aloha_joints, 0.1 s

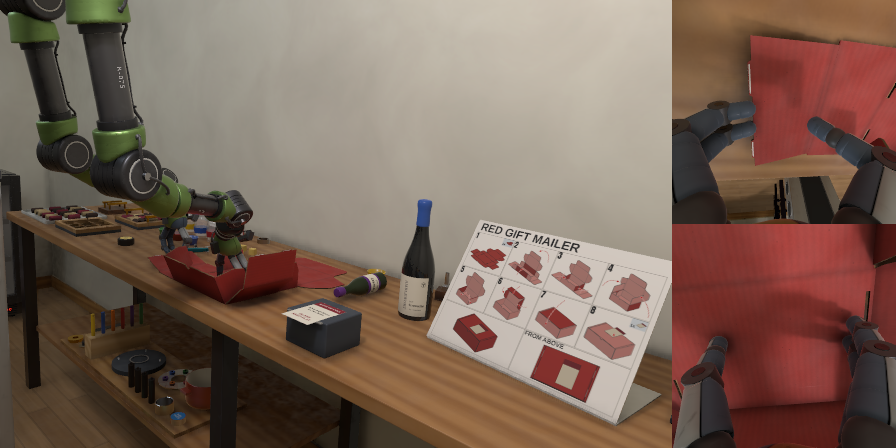R joints -19 3 75 40 -60 85, 497 -27 18, 25 -1 -97, 6 -100 2, 126, tips 0 -74 146, 12 74 146, -12 74 147. L joints 19 6 74 44 -93 72, 467 263 30, 1 -10 -100, 7 -99 10, 51, tips 0 32 130, 12 -36 132, -12 -36 132. Torso joints 792. Base. Camera -257 -1222 463, 67 72 -19, 74 -67 7
[0.334, 0.096, 1.292, 0.761, -1.624, 1.259, 0.40, 0.000, 0.032, 0.130, 0.012, -0.036, 0.132, -0.012, -0.036, 0.132, -0.325, 0.058, 1.307, 0.694, -1.054, 1.488, 1.00, 0.000, -0.074, 0.146, 0.012, 0.074, 0.146, -0.012, 0.074, 0.147, 0.792, 0.000, 0.000, 0.000]

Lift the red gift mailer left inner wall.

[0.298, 0.065, 1.413, 0.819, -1.676, 1.341, 0.29, 0.000, 0.032, 0.129, 0.012, -0.028, 0.130, -0.012, -0.029, 0.130, -0.326, 0.065, 1.267, 0.699, -1.031, 1.471, 0.92, 0.000, -0.063, 0.149, 0.012, 0.074, 0.146, -0.012, 0.048, 0.153, 0.791, 0.000, 0.000, 0.000]
